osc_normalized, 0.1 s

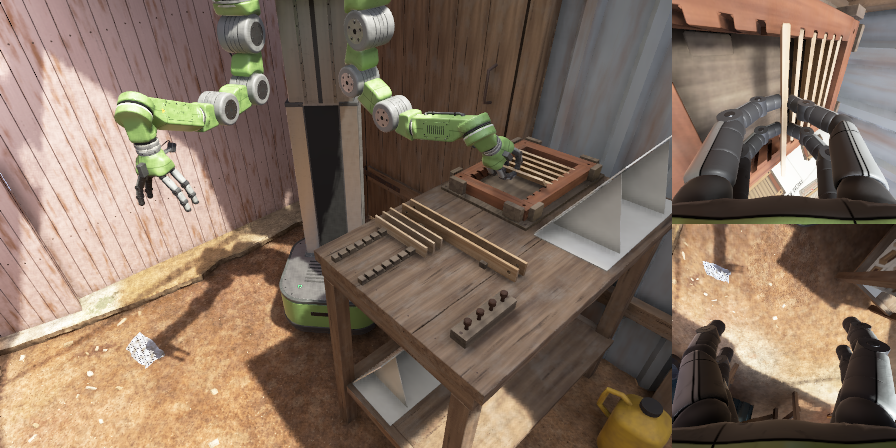R 542 -321 140, 0 0 -100, 15 99 0, 126, tips 18 -74 147, 18 74 147, -18 74 147, -18 -74 147. L 236 629 80, -47 53 -71, -50 50 71, 0, tips 18 8 145, 18 -8 146, -18 -8 146, -18 8 145. Base. Camera 1407 313 722, -79 -16 -59, -14 99 -7

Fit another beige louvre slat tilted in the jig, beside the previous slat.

[0.000, 0.000, 0.000, 0.000, 0.000, 0.000, -1.00, 0.000, 0.000, 0.000, 0.000, 0.000, 0.000, 0.000, 0.000, 0.000, 0.000, 0.000, 0.000, -0.009, 0.005, -0.010, 0.000, 0.000, 0.000, 1.00, 0.000, 0.000, 0.000, 0.000, 0.000, 0.000, 0.000, 0.000, 0.000, 0.000, 0.000, 0.000, 0.000, 0.000, 0.000]
